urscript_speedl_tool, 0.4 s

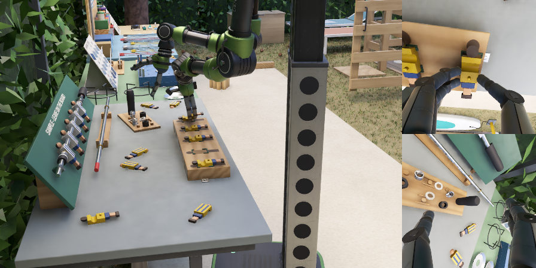R -262 518 2084, -68 71 19, -54 -66 51, 126, tips 0 -75 146, 12 74 147, -12 74 147. L -58 625 1930, 14 99 3, -17 -1 99, 27, tips 0 23 145, 12 -22 146, -12 -22 147. Base. Camera 1514, -1 35 94, 100 3 0

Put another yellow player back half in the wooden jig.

speedl(in_tool([0.000, 0.000, 0.000, 0.00, 0.00, 0.00]), a=5) # right
rq_move(0) # right
set_thumb([0.000, 0.000, 0.000]) # right
set_index([0.000, 0.000, 0.000]) # right
set_middle([0.000, 0.000, 0.000]) # right
speedl(in_tool([0.003, 0.001, 0.014, 0.00, 0.24, 0.00]), a=5) # left
rq_move(230) # left
set_thumb([0.000, 0.000, 0.000]) # left
set_index([0.000, 0.000, 0.000]) # left
set_middle([0.000, 0.000, 0.000]) # left
set_base([0.000, 0.000, 0.000])
